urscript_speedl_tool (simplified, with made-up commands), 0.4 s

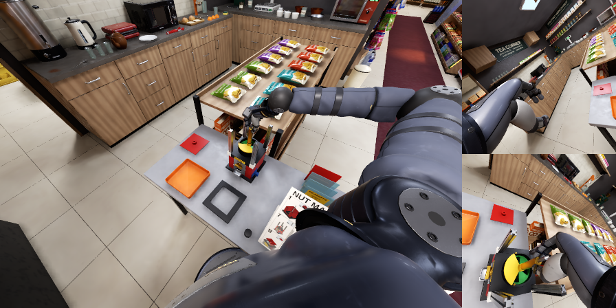R 87 455 492, 0 100 0, -44 0 90, 11, tips 14 33 124, 23 59 125, 5 59 125, -10 42 56, -22 41 51. L -514 263 125, -1 82 57, 2 57 -82, 35, tips 15 -22 124, 24 -71 125, 7 -71 125, -10 -40 66, -22 -39 59. Base. Head -27 52. Camera 737, 0 79 61, 100 0 0

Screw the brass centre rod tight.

right: speedl(in_tool([0.000, 0.001, -0.002, 0.01, 0.00, 1.95]), a=5)
right: rq_move(255)
right: set_thumb([0.000, 0.000, 0.000])
right: set_index([0.000, 0.000, 0.000])
right: set_middle([0.000, 0.000, 0.000])
right: set_ring([0.001, 0.002, -0.003])
right: set_little([-0.001, 0.003, 0.000])
left: speedl(in_tool([0.000, 0.000, 0.000, 0.00, 0.00, 0.00]), a=5)
left: rq_move(164)
left: set_thumb([0.000, 0.000, 0.000])
left: set_index([0.000, 0.000, 0.000])
left: set_middle([0.000, 0.000, 0.000])
left: set_ring([0.000, 0.000, 0.000])
left: set_little([0.000, 0.000, 0.000])
set_base([0.000, 0.000, 0.000])
set_head([0.00, 0.00])
